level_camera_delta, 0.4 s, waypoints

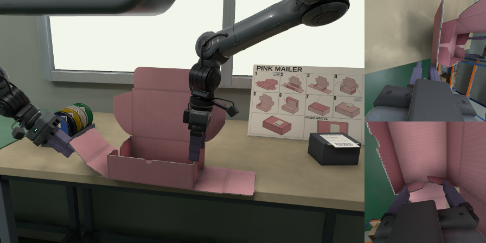R 42 349 900, -9 100 3, 20 -1 98, 88. L -329 361 933, 72 69 5, 67 -68 -30, 21. Base. Camera 1285, 0 28 96, 100 0 0

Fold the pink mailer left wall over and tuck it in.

R501511494499500500501 L564468502478500504547 B500500500
